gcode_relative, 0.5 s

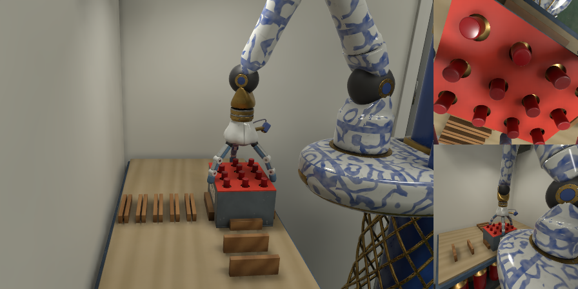R 384 -17 112, -1 0 -100, 0 100 0, 142, tips 0 -91 140, 80 45 140, -80 46 140. Base. Camera 583 880 485, -14 -94 -31, -99 14 4

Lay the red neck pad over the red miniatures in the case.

G91 G1 X-0.4 Y-0.2 Z22.3
M100 (thumb) 0.0 -13.3 -10.2
M100 (index) 11.5 6.9 -7.8
M100 (middle) -11.0 6.3 -7.8
